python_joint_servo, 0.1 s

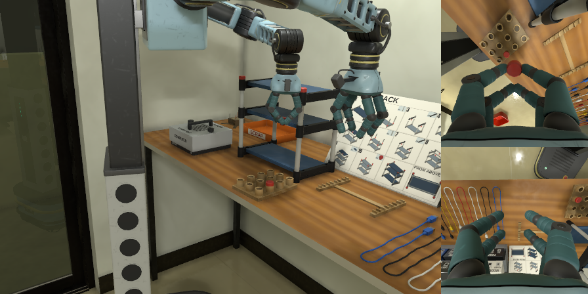R joints 89 81 -105 114 83 -76 -77, 403 -361 1060, 0 0 -100, -37 93 0, 32, tips 19 -24 131, 19 24 131, -19 24 131, -19 -24 131. L joints 69 4 -95 94 -111 85 76, 347 -77 1012, 0 0 -100, 96 -27 0, 18, tips 19 17 130, 19 -17 130, -19 -5 127, -19 5 127. Torso joints 882. Base. Camera -92 -1131 1297, 22 92 -31, 97 -23 1
right.servo_j([1.548, 1.408, -1.825, 1.993, 1.449, -1.318, -1.344])
right.gripper.move(0.032)
right.move_thumb(0.019, -0.024, 0.131)
right.move_index(0.019, 0.024, 0.131)
right.move_middle(-0.019, 0.024, 0.131)
right.move_ring(-0.019, -0.024, 0.131)
left.servo_j([1.210, 0.073, -1.662, 1.641, -1.942, 1.480, 1.323])
left.gripper.move(0.018)
left.move_thumb(0.019, 0.017, 0.130)
left.move_index(0.019, -0.017, 0.130)
left.move_middle(-0.019, -0.005, 0.127)
left.move_ring(-0.019, 0.005, 0.127)
torso.move(0.882)
base.move(0.000, 0.000, 0.000)

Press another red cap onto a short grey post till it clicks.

right.move_ring(-0.019, -0.025, 0.131)
left.servo_j([1.339, 0.138, -1.527, 1.660, -1.796, 1.604, 1.234])
left.gripper.move(0.003)
left.move_thumb(0.019, -0.011, 0.115)
left.move_index(0.019, 0.023, 0.104)
left.move_middle(-0.019, 0.023, 0.106)
left.move_ring(-0.019, -0.023, 0.106)
